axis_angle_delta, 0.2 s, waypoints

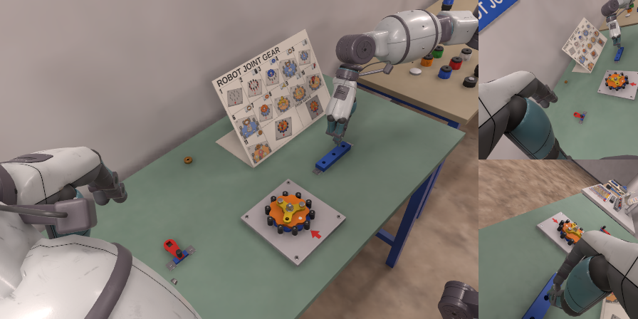R 630 -163 94, -1 -1 -100, 1 100 -1, 1, tips 21 42 153, 24 73 155, 9 55 79. L 669 559 479, 0 1 -100, -61 79 0, 119, tips 21 14 152, 30 -130 154, 6 -130 154. Base. Camera 380 644 820, 45 -56 -70, -83 -55 -9

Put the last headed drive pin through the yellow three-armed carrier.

right position: 0.2 6.6 0.7; rotation: 0.01 -0.04 -1.00 14.9; gripper: 0.0; thumb: 0.1 1.2 -0.3; index: 0.2 -1.2 -0.4; middle: 0.0 0.0 -0.1
left position: 0.0 0.1 -0.1; rotation: -0.98 -0.05 0.20 0.1; thumb: 0.0 0.0 0.0
base: 0.0 0.0 0.0
